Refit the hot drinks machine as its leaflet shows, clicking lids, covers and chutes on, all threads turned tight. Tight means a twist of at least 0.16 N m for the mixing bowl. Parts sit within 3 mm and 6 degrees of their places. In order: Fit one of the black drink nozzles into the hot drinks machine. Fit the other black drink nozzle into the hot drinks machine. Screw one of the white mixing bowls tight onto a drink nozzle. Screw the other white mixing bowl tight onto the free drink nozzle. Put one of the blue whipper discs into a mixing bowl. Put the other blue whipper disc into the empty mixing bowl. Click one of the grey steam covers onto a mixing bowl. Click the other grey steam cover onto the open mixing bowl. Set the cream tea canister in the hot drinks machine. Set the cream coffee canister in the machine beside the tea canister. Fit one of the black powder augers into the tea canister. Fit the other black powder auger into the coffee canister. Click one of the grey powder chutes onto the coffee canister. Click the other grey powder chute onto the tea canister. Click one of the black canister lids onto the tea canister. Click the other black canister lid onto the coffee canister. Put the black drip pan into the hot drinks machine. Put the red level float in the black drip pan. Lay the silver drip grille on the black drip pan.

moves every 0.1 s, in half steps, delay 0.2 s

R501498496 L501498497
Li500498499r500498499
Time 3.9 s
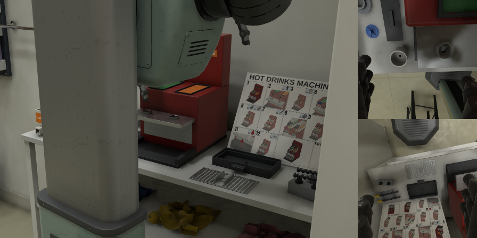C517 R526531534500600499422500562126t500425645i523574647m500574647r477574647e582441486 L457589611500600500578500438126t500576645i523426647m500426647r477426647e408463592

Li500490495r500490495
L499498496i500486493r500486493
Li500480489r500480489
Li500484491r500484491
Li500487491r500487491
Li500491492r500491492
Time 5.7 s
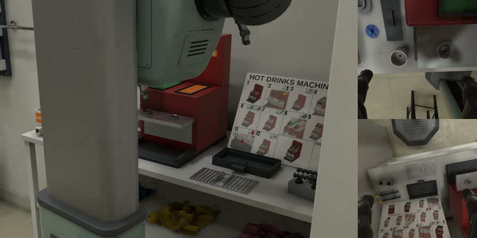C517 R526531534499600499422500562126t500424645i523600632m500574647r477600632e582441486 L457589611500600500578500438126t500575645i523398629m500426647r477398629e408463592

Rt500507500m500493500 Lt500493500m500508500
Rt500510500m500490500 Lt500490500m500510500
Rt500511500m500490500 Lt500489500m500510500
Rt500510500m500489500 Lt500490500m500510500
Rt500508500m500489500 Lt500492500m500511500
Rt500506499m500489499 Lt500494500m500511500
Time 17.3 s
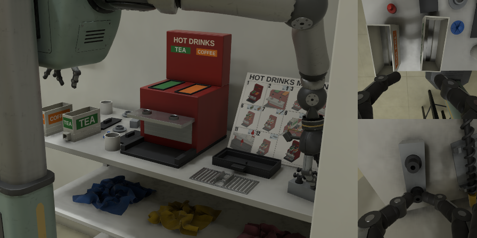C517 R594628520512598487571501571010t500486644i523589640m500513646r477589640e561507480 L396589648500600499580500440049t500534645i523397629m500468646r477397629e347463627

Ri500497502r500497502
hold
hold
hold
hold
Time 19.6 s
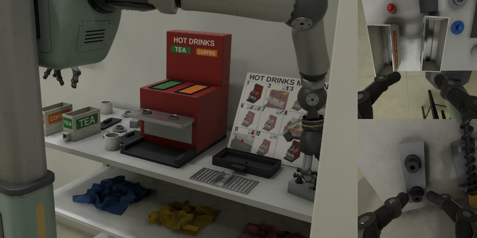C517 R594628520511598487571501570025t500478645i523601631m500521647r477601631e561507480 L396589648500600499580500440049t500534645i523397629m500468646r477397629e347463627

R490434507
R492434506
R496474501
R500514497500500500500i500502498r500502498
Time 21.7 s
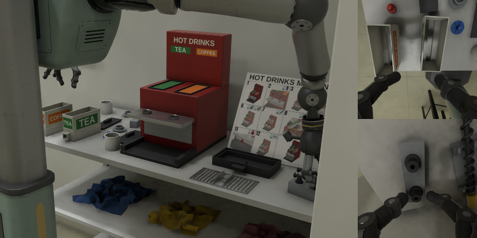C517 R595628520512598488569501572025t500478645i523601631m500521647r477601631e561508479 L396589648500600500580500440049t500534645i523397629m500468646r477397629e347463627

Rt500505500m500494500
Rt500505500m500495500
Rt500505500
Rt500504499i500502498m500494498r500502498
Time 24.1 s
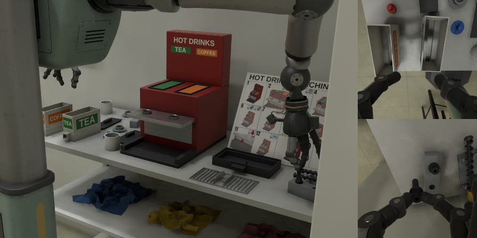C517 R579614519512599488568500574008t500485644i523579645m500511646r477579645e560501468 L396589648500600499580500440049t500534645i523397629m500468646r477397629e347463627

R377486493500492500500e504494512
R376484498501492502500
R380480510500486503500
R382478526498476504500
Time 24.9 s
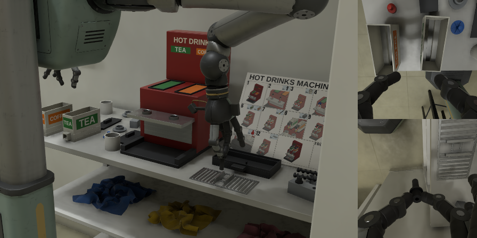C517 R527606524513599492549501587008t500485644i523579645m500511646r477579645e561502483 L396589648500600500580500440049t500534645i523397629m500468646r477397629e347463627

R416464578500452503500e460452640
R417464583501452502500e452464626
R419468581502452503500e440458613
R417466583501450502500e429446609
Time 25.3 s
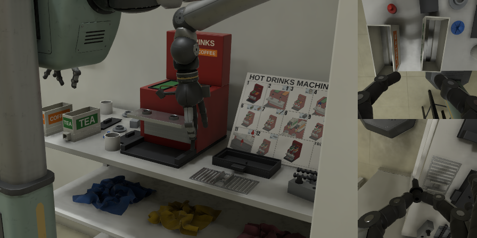C517 R508598542512599497516501599008t500485644i523579645m500511646r477579645e556492515 L396589648500600499580500440049t500534645i523397629m500468646r477397629e347463627

R419466581503450500500e427458593
R419466581503452500500
R423466583502452499500
R425466587502450499500
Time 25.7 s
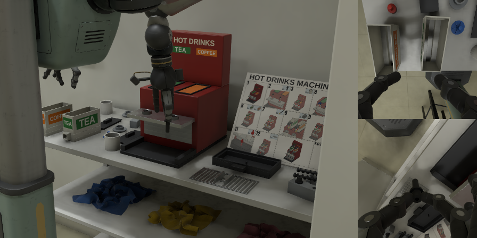C517 R487590563511599503474500597008t500485644i523579645m500511646r477579645e536481543 L395589648500600499580500440049t500534645i523397629m500468646r477397629e347463627

R435472594504448499500e436480548
R458482604504446499500e445484537
R484494612503448498500e460496527
R506502614505452496500e468502521
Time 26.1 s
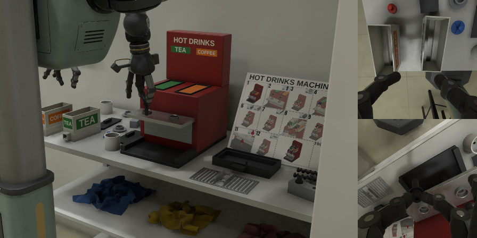C517 R473585581510599508444499583008t500485644i523579645m500511646r477579645e525478552 L395589648500600499580500440049t500534645i523397629m500468646r477397629e347463627

R515512594505460496500e480518517
R514524555503476498500e492532513
R508526524502488499500e494524509
R504512505e498512504
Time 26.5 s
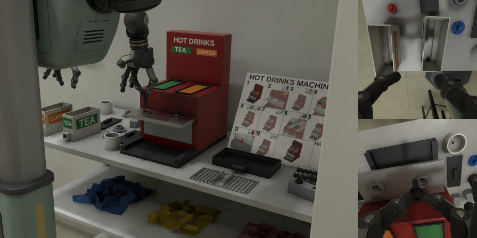C517 R472585605509599513419500558008t500485644i523579645m500511646r477579645e518478557 L396589648500600499580500440049t500534645i523397629m500468646r477397629e347463627

Re498502501
R499498496
hold
hold
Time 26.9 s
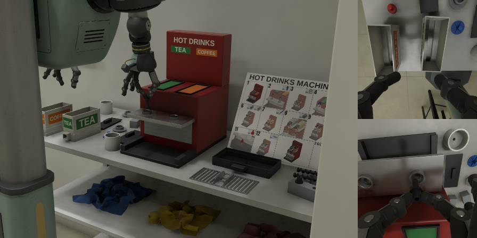C517 R473589608509599514416500554008t500485644i523579645m500511646r477579645e517481558 L396589648500600499580500440049t500534645i523397629m500468646r477397629e347463627

hold
R501498494
R502498493
R502498496
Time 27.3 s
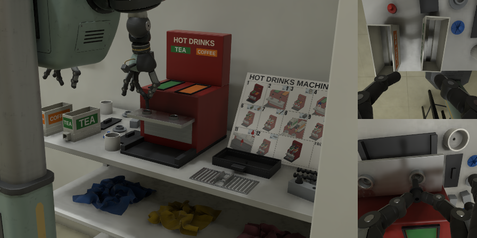C517 R473589608509599514416500554008t500485644i523579645m500511646r477579645e517481558 L396589648500600499580500440049t500534645i523397629m500468646r477397629e347463627

hold
hold
hold
R499502498501500504500
R500506500502500506500
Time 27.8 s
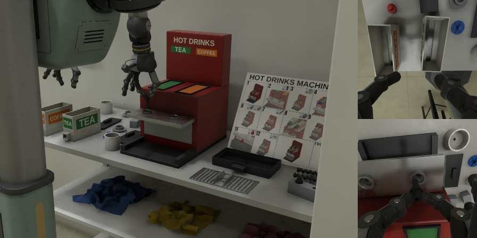C517 R473589608509599514416500554008t500485644i523579645m500511646r477579645e517481558 L396589648500600499580500440049t500534645i523397629m500468646r477397629e347463627

R503508500500500507500
R501508502500500507500
R500508500502500506500
R500510497
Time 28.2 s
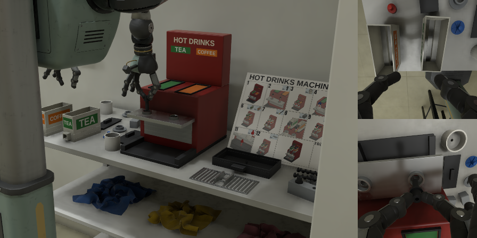C517 R473591609504599514416496554008t500485644i523579645m500511646r477579645e520483557 L396589648500600499580500440049t500534645i523397629m500468646r477397629e347463627

R500510497
R499508498
R500508497
R500510497
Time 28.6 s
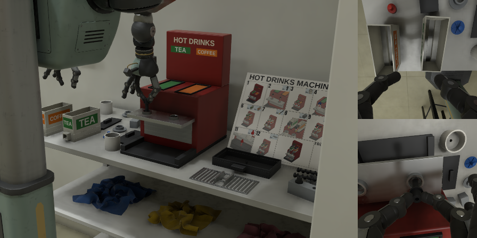C517 R473593609503599515416494554008t500485644i523579645m500511646r477579645e521485557 L396589648500600499580500440049t500534645i523397629m500468646r477397629e347463627

R500510497
R500508497
R500508497
R499510496
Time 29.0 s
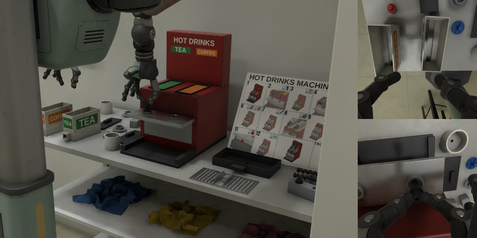C517 R473596609503599515416494554008t500485644i523579645m500511646r477579645e520487557 L396589648500600499580500440049t500534645i523397629m500468646r477397629e347463627

R499510496
R502508496
R502508496t500513494i500499500m500481491r500499500
R500510497
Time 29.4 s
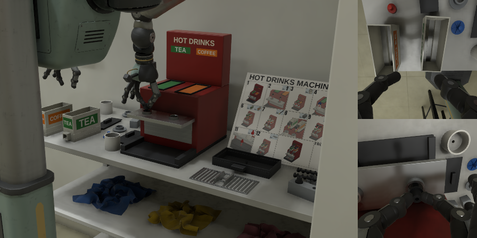C517 R473598609503599515416494554008t500485644i523579645m500511646r477579645e520488558 L395589648500600499580500440049t500534645i523397629m500468646r477397629e347463627

R500510497
R500508497
hold
R500498497
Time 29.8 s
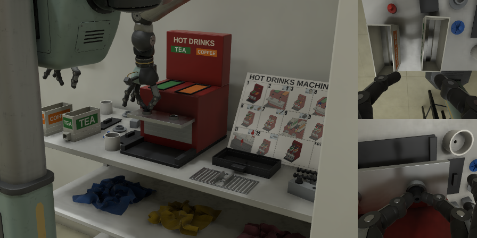C517 R473600609503599515416494554008t500486644i523578645m500512646r477578645e520490558 L396589648500600499580500440049t500534645i523397629m500468646r477397629e347463627

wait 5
R499498498t500511496i500499500m500482492r500499500
Rt500505498m500492497
Rt500499500i500501500m500499500r500501500
Ri500501500m500501500r500501500
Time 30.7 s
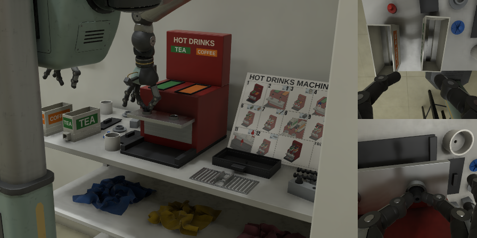C517 R473600609503599515416494554008t500486644i523578645m500512646r477578645e520490558 L396589648500600499580500440049t500534645i523397629m500468646r477397629e347463627

Rt500499500
Rt500499500m500500499
Rt500498500m500501499
Rt500494500i500504498m500506499r500504498
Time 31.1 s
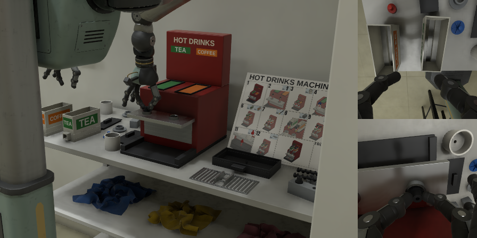C517 R473600609503599515416494554012t500484644i523579645m500514647r477579645e520490558 L396589648500600499580500440049t500534645i523397629m500468646r477397629e347463627

Rt500493500i500514492m500507500r500514492
Rt500495501i500518489r500518489
Rt500498501i500515490m500503501r500515490
Ri500512491r500512491
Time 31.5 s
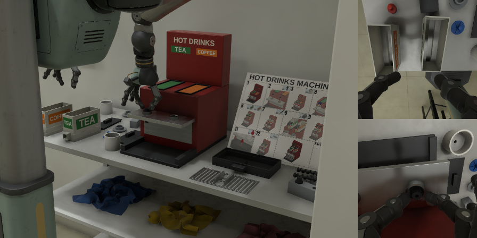C517 R473600609503599515416494554022t500479644i523586641m500519646r477586641e520490558 L396589648500600499580500440049t500534645i523397629m500468646r477397629e347463627

Ri500508494r500508494
hold
R499494496i500503498r500503498
R493474488
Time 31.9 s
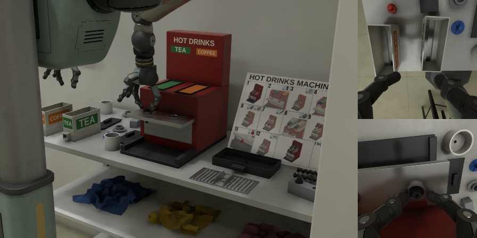C517 R473600609503599515416494554025t500478645i523602630m500521647r477602630e520490558 L396589648500600499580500440049t500534645i523397629m500468646r477397629e347463627

R492458473500502500500t500499500
R523472448498512501500
R559496423498522504500i500501499r500501499
R587512412498528504500e579502433
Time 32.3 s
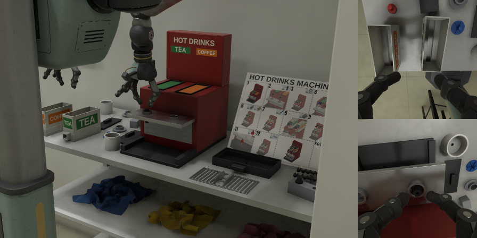C517 R472595605503599515417494555025t500478645i523602630m500521647r477602630e521487557 L395589648500600499580500440049t500534645i523397629m500468646r477397629e347463627

R595514413498530504500e578500424
R598512414496532505500e578506414
R595512416496530505500i500502498r500502498e571508409
R595514416497530502500e567508399
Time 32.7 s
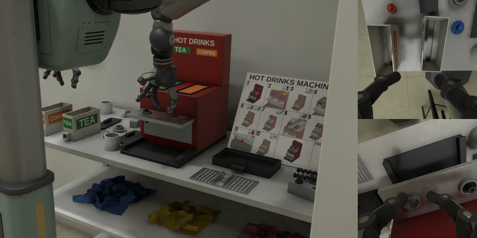C517 R494597585503599512433493574026t500477645i523601631m500521647r477601631e542487538 L396589648500600499580500440049t500534645i523397629m500468646r477397629e347463627

R596514415497532502500e559508393
R596514415498530504500e552508383
R599514415498530504500e543508377
R599514418498532504500e531518379
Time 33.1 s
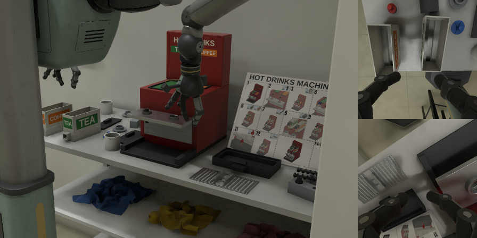C517 R512600569503599510449493586026t500477645i523601631m500521647r477601631e553489521 L395589648500600499580500440049t500534645i523397629m500468646r477397629e347463627

R598512421496534505500e521530379
R603514424495538504500
R608518431497542502500e502528400
R609518442497544502500e498528421
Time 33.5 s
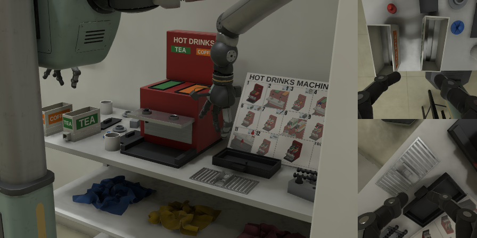C517 R534603551501600507473493596026t500477645i523601631m500521647r477601631e561492493 L396589648500600499580500440049t500534645i523397629m500468646r477397629e346463627

R614518449495548504500e496520445
R617520452494552502500e494512469
R617522452494554502500e499508486
R613520454496554501500e498508494
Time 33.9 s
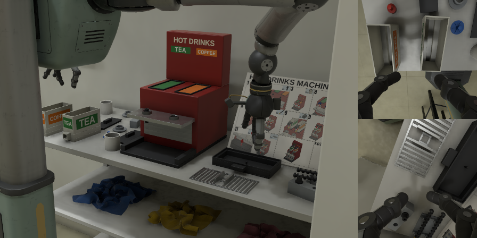C517 R559608539501600503508497600026t500477645i523601631m500521647r477601631e561498474 L396589648500600499580500440049t500534645i523397629m500468646r477397629e347463627

R607520459496550501500e502512509
R573530470497534502500e502514519
R534538485500516500500
R511524494
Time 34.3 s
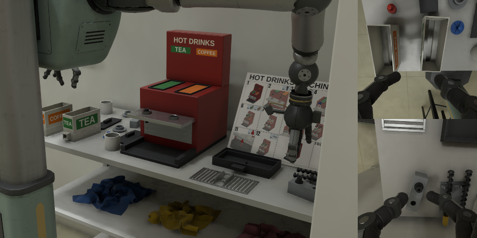C517 R583613529499600499545501589026t500477645i523601631m500521647r477601631e560500471 L396589648500600500580500440049t500534645i523397629m500468646r477397629e347463627

R500508500
hold
hold
hold
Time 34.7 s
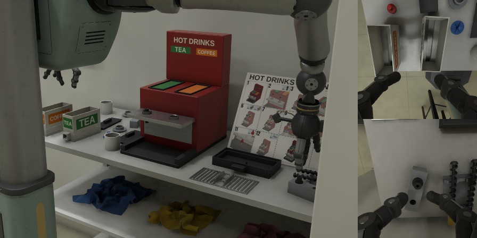C517 R585618528500600499549501587026t500477645i523601631m500521647r477601631e561502474 L396589648500600499580500440049t500534645i523397629m500468646r477397629e346463627

R499498498
R499508498500502500500
R499528498
R499542498500504500500
R500544500500504500500
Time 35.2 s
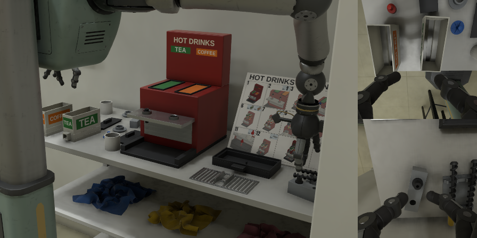C517 R586619528500600499549501587026t500477645i523601631m500521647r477601631e561502474 L396589648500600499580500440049t500534645i523397629m500468646r477397629e346463627

R500532500500504500500
R499514498
hold
hold
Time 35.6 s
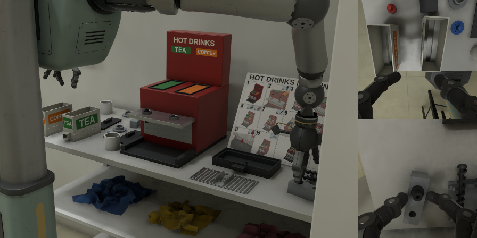C517 R586628528499600499551501586026t500477645i523601631m500521647r477601631e561507478 L396589648500600499580500440049t500534645i523397629m500468646r477397629e346463627

Rt500504500i500502498m500496500r500502498
Rt500505500m500495500
Rt500505500m500495500
Rt500505500i500502498m500495500r500502498
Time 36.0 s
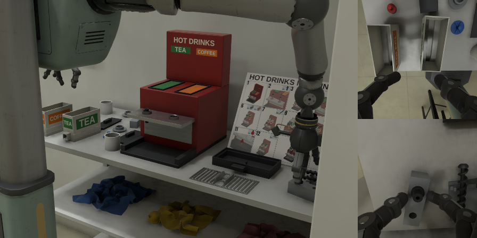C517 R586628528500600499552501586023t500478645i523601631m500520647r477601631e561507478 L396589648500600500580500440049t500534645i523397629m500468646r477397629e346463627

Rt500505500m500495500
Rt500503500m500498500
Rt500505499i500502498m500493498r500502498
Rt500509496i500499501m500485493r500499501
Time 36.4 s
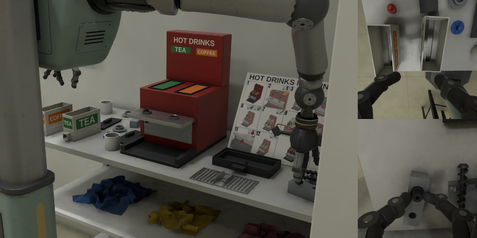C517 R586628528500600499552501586014t500483645i523600631m500515647r477600631e561507478 L396589648500600499580500440049t500534645i523397629m500468646r477397629e346463627

Rt500514493i500496503m500478489r500496503
Rt500514494i500493505r500493505
Rt500514494i500493505m500479490r500493505
Ri500493505r500493505
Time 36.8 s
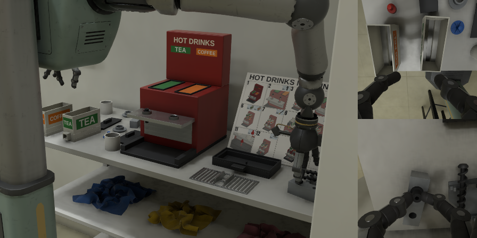C517 R586628528500600499552501586009t500486644i523599633m500512646r477599633e561507478 L396589648500600499580500440049t500534645i523397629m500468646r477397629e346463627

Ri500493504r500493504
Ri500493504r500493504
Ri500493504r500493504
Ri500493504r500493504
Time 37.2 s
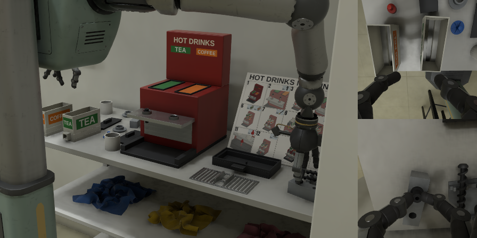C517 R586628528500600499552501586008t500486644i523589640m500512646r477589640e561507478 L396589648500600499580500440049t500534645i523397629m500468646r477397629e346463627

Ri500493504r500493504
hold
hold
R497498500
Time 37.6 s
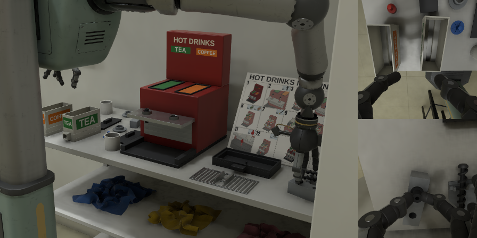C517 R586628528500600499552501586008t500486644i523582643m500512646r477582643e561507478 L396589648500600499580500440049t500534645i523397629m500468646r477397629e346463627

hold
hold
hold
R497474500
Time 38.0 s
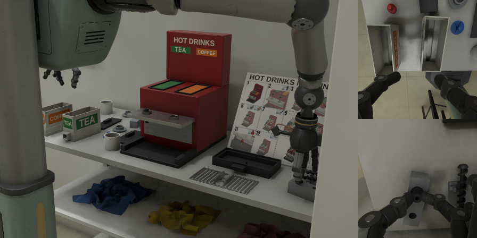C517 R586628528500600499552501586008t500486644i523579645m500512646r477579645e561507478 L396589648500600499580500440049t500534645i523397629m500468646r477397629e346463627

R498452497
R494444489500496500500
R487446480500488500500e498470471
R474448459500472500500
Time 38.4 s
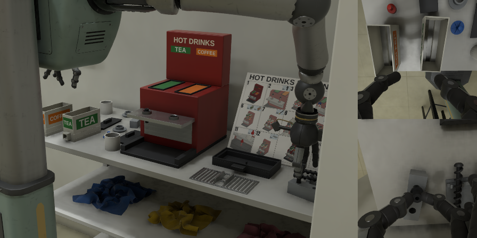C517 R585623528500600499552501586008t500486644i523579645m500512646r477579645e561505475 L396589648500600499580500440049t500534645i523397629m500468646r477397629e346463627

R458452441500456500500
R437454460500446500500
R420454497500444500500
R412458539497446500500
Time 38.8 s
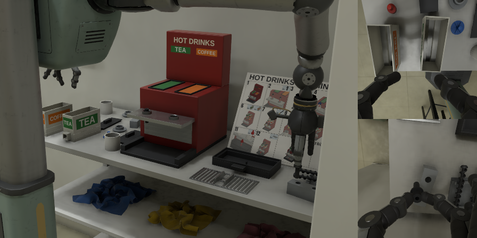C517 R579611519500600499529501596008t500486644i523579645m500512646r477579645e558499459 L396589648500600499580500440049t500534645i523397629m500468646r477397629e347463627

R409462566497452500500
R409462576500456500500e516478568 Le504500502
R407462575501456502500
R407462573498456501500
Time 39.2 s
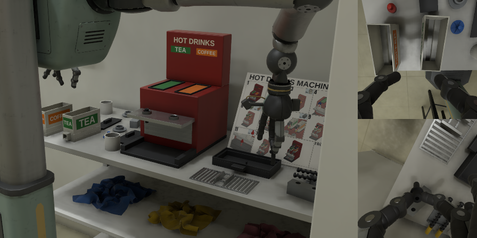C517 R560602528500600499489501599008t500486644i523579645m500512646r477579645e559496466 L396589648500600499580500440049t500534645i523397629m500468646r477397629e347463627

R407462570498456501500
R410462573501456502500e502472599
R409462576501454502500
R408462574500454500500
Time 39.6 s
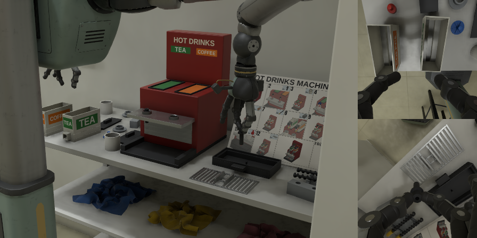C517 R542595543500600499461501592008t500486644i523579645m500512646r477579645e561492480 L396589648500600499580500440049t500534645i523397629m500468646r477397629e347463627

R410462573500456500500
R411464575501458502500e467464613
R413468578501460502500e454450615
R420482583500470500500e447464613
